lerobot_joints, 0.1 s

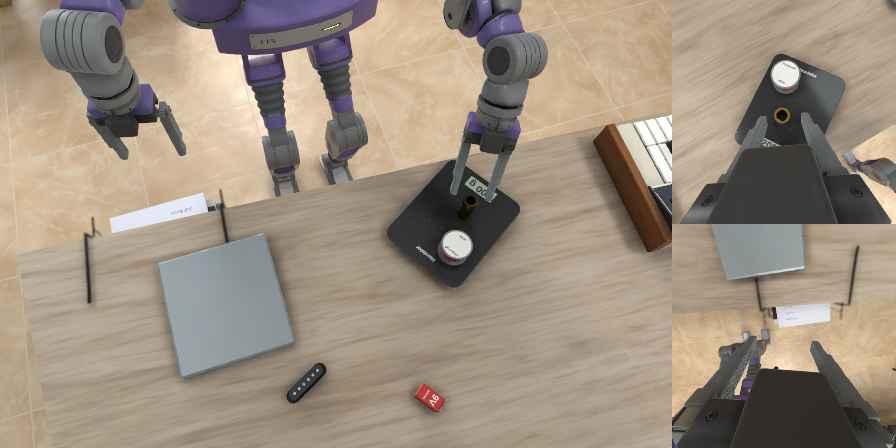R joints 23 0 108 3 83 -10, 349 -332 197, 0 0 -100, -22 -97 0, 80. L joints 6 21 129 20 59 -41, 528 171 94, 42 -23 -88, -48 -88 0, 50. Torso joints 283. Camera 841 -186 900, -37 12 -92, 30 95 1
{"right_j1.pos": 22.7, "right_j2.pos": 0.5, "right_j3.pos": 108.3, "right_j4.pos": 3.1, "right_j5.pos": 82.7, "right_j6.pos": -10.0, "right_grip.pos": 100, "left_j1.pos": 6.0, "left_j2.pos": 21.0, "left_j3.pos": 128.6, "left_j4.pos": 19.6, "left_j5.pos": 59.1, "left_j6.pos": -41.3, "left_grip.pos": 63, "t1.pos": 282.7}

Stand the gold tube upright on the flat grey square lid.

{"right_j1.pos": 22.7, "right_j2.pos": 0.5, "right_j3.pos": 108.3, "right_j4.pos": 3.2, "right_j5.pos": 82.7, "right_j6.pos": -10.1, "right_grip.pos": 100, "left_j1.pos": 5.8, "left_j2.pos": 25.3, "left_j3.pos": 132.2, "left_j4.pos": 19.4, "left_j5.pos": 59.0, "left_j6.pos": -41.1, "left_grip.pos": 63, "t1.pos": 282.7}
